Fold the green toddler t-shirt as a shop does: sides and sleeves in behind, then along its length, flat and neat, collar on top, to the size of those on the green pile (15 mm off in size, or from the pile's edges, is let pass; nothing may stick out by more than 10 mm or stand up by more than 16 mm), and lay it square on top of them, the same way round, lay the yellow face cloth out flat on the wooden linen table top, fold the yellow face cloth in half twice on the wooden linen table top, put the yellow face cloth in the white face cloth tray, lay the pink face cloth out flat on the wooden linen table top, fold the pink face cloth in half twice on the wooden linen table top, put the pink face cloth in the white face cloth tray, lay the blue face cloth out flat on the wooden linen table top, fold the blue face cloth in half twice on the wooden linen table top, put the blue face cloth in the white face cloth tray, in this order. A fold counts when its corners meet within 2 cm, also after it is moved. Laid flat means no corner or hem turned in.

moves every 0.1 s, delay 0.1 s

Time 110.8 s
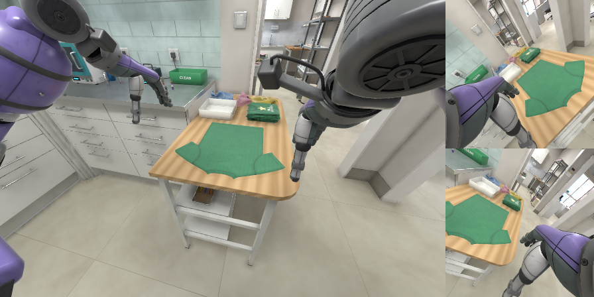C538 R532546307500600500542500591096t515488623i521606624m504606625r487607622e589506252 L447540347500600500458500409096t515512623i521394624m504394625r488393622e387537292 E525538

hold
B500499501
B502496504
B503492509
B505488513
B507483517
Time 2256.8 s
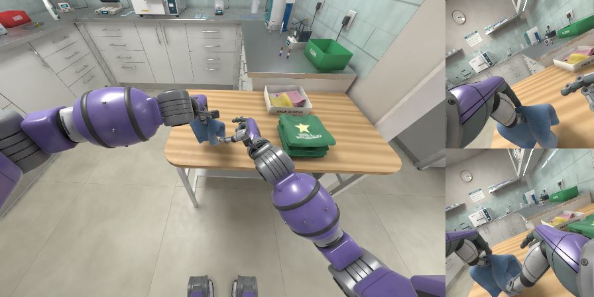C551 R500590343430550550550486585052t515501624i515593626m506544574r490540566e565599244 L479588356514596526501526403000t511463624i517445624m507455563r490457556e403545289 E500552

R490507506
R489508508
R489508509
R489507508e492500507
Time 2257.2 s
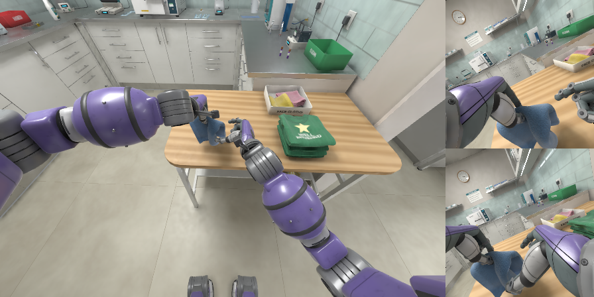C551 R496592346430550551552486584052t515500624i515593626m506544574r490540566e559601244 L479588356514596526501526403000t511463624i517445624m507455563r490457556e403545289 E500552

R490506508
R492506507
hold
hold
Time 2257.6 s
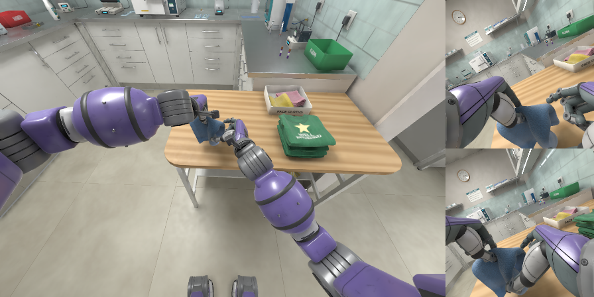C551 R492595349430550551552486584052t515500624i515593626m506544574r490540566e556601247 L479588356514596526501526403000t511463624i517445624m507455563r490457556e403545289 E500552

hold
R500500500
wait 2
R499500501501500502500
R497500502503499504500
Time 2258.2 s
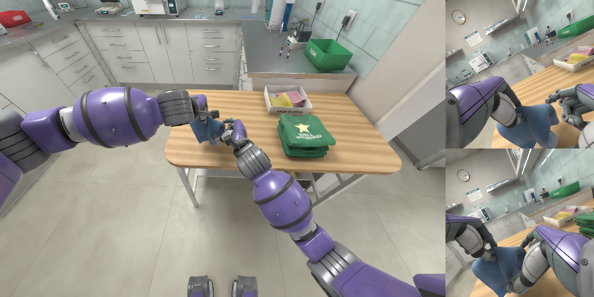C551 R491595349430550551552486584052t515500624i515593626m506544574r490540566e556601247 L479588356514596526501526403000t511463624i517445624m507455563r490457556e403545289 E500552

R497500502503499506500
R497500502503499505500
R498500501502500503500
R499500500501500501500
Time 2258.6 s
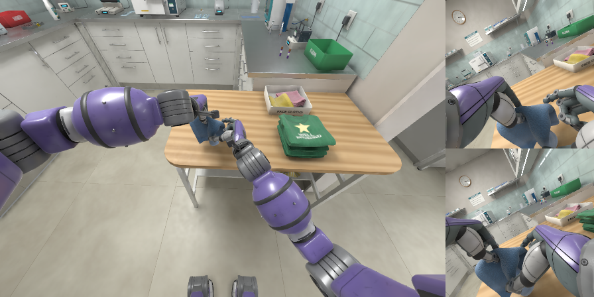C551 R490595350426543552552486584052t515500624i515593626m506544574r490540566e555601246 L479588356514596526501526403000t511463624i517445624m507455563r490457556e403545289 E500552

hold
R500500500t500502500i500499500
Rt500503500
Rt501508501i501494501m500500498r500500498
Rt501500500i500501500m500500501r500500501
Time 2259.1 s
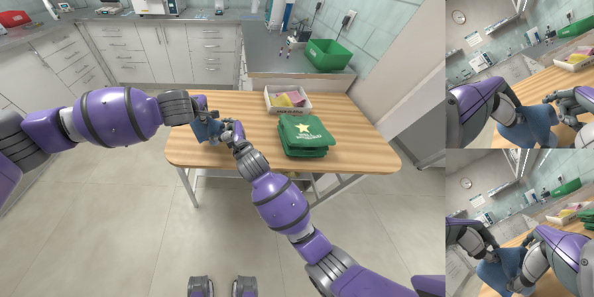C551 R490595350426542553552486584050t515503625i515592626m506544574r490540566e554602245 L479588356514596526501526403000t511463624i517445624m507455563r490457556e403545289 E500552

Rt500504500i500497500m500500499r500500499
Rt500508500i500492500m500500497r500500498
Rt500513500i501487500
Rt501513499i501488499m500500497r500500497
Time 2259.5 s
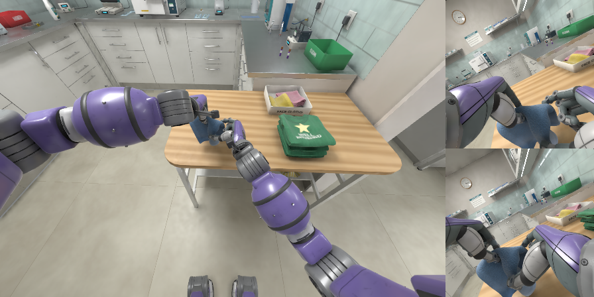C551 R490595350426542553552486584039t515510625i515585626m506544572r490540564e554602245 L479588356514596526501526403000t511463624i517445624m507455563r490457556e403545289 E500552

Rt501513498i501488498m500500497r500500497
Rt500510498i500491498m500500497
Rr500500498
R501500500t499499500i499501500m500500501r499500500
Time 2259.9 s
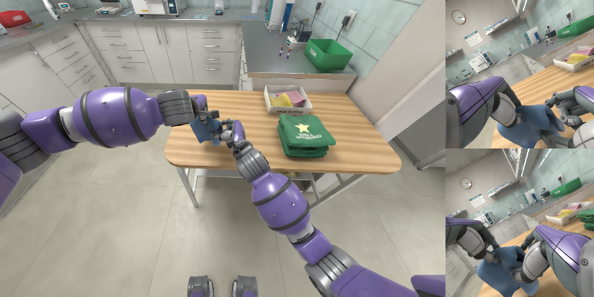C551 R490595350426542553552486584017t516525623i516570624m506544568r490540561e554602245 L479588356514596526501526403000t511463624i517445624m507455563r490457556e403545289 E500552

Rt499491501i499508501m500500504r500500503
Rt499486501i499512501m500500506r500500506
Rt500488501i500510501m500500505
hold
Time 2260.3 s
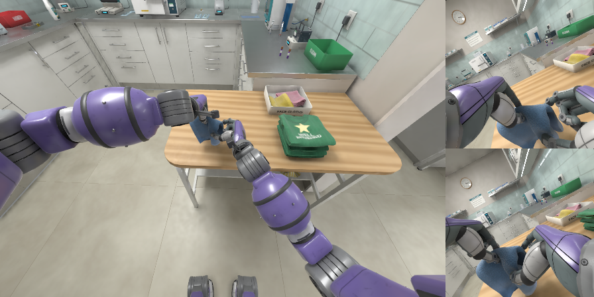C551 R490595350426542553552486584034t515513624i515581625m506544573r490540566e554602245 L479588356514596526501526403000t511463624i517445624m507455563r490457556e403545289 E500552

hold
hold
Rt500503500i500498500
Rt500507500i500496500r500500499
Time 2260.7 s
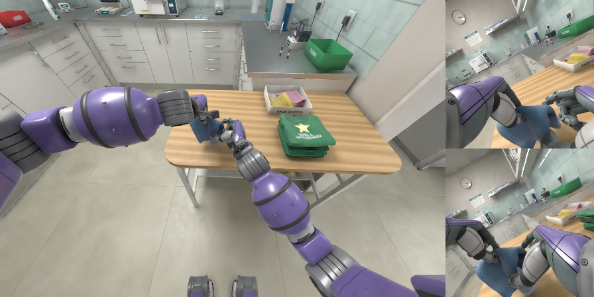C551 R490595350426542553552486584037t515511624i515583626m506544574r490540566e554602245 L479588356514596526501526403000t511463624i517445624m507455563r490457556e403545289 E500552

Rt501512499i501491499m500500497r500500497
Rt501515498i501487498
Rt501513498i501488498m500500497r500500497
Rt500507499i500494499m500500497r500500497
